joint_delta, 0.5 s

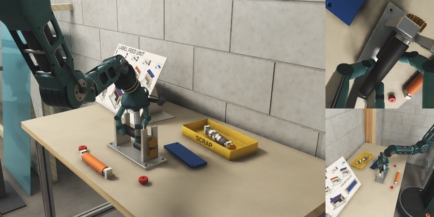R joints -16 20 76 -22 -63 -146, 543 93 77, -2 -1 -100, -97 25 1, 56, tips 0 -18 154, 40 23 152, -39 22 152. Torso joints 810. Base. Camera -306 -620 552, 77 55 -33, 58 -82 0

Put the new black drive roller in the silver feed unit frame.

R500500500502501497513t500497499i507504500m493504500 B500500500
